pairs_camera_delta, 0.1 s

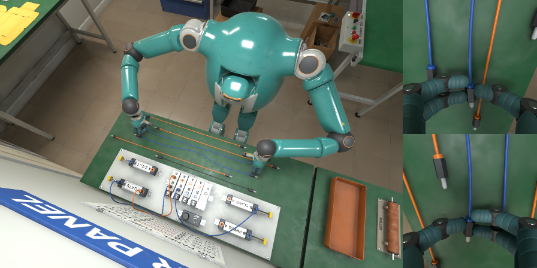R -317 -34 1047, -1 37 93, -40 85 -35, 6, tips 0 -13 129, 12 9 130, -12 11 131. L 275 151 935, 11 41 90, 29 -88 36, 6, tips 0 13 129, 12 -9 130, -12 -11 131. Base. Camera 955, -5 -39 -92

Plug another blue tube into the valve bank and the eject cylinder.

R: position x=-5 y=+0 z=-18 rotation rx=-2.1 ry=+1.6 rz=+0.5 grip=-6 thumb thumb_x=+0 thumb_y=+6 thumb_z=-3 index index_x=+0 index_y=-4 index_z=-2 middle middle_x=+0 middle_y=-5 middle_z=-2 | L: position x=-9 y=-1 z=-17 rotation rx=-0.7 ry=-2.8 rz=-0.4 grip=-6 thumb thumb_x=+0 thumb_y=-6 thumb_z=-3 index index_x=+0 index_y=+3 index_z=-1 middle middle_x=+0 middle_y=+5 middle_z=-2 | base forward=+0 left=+0 turn_left=+0.0
